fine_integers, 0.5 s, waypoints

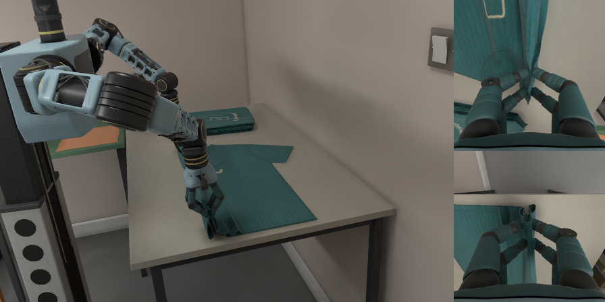R 391 -183 84, 8 1 -100, -99 -11 -8, 0, tips 19 -10 129, 19 6 128, -19 8 129, -19 -9 129. L 326 411 85, 8 1 -100, -99 -11 -8, 1, tips 19 10 128, 19 -7 128, -19 -9 129, -19 9 129. Base. Camera 374 -1155 643, 8 92 -38, 99 -12 -9
39099,-18335,8408,-22951,20603,-802,48,1861,-1036,12875,1857,631,12799,-1857,823,12857,-1857,-865,12876,32586,41125,8528,-22924,20585,-774,82,1909,971,12820,1857,-731,12823,-1857,-865,12866,-1857,867,12865,0,0,0

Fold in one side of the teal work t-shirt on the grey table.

34939,-18791,5569,-22497,20172,-1651,0,1863,1451,11293,1857,-2754,10109,-1857,-2765,10061,-1857,2826,9972,28449,40759,5713,-22449,20148,-1605,0,1895,-1394,11346,1857,2757,10122,-1857,2736,10060,-1857,-2810,10060,0,0,0
